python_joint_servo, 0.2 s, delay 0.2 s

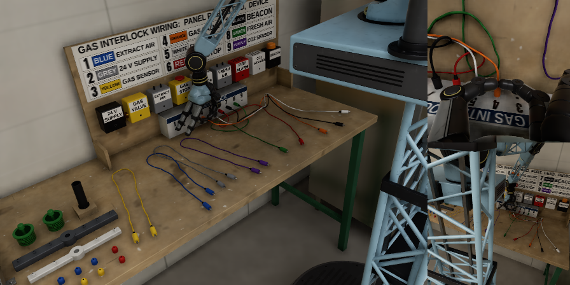R joints 23 84 34 80 -71 41 -41, 772 -30 38, 0 -8 -100, 5 100 -8, 0, tips 0 -14 159, 30 126 155, 0 9 161, -30 130 152. Torso joints 830. Base. Camera -261 834 757, 65 -55 -53, -69 -72 -9
arm.servo_j([0.401, 1.460, 0.589, 1.404, -1.244, 0.709, -0.716])
arm.gripper.move(0.000)
arm.move_thumb(0.000, -0.014, 0.159)
arm.move_index(0.030, 0.126, 0.155)
arm.move_middle(0.000, 0.009, 0.161)
arm.move_ring(-0.030, 0.130, 0.152)
torso.move(0.830)
base.move(0.000, 0.000, 0.000)

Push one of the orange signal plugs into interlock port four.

arm.servo_j([0.401, 1.465, 0.598, 1.387, -1.231, 0.721, -0.727])
arm.move_thumb(0.000, -0.011, 0.156)
arm.move_index(0.030, 0.127, 0.155)
arm.move_middle(0.000, 0.005, 0.157)
arm.move_ring(-0.030, 0.132, 0.150)
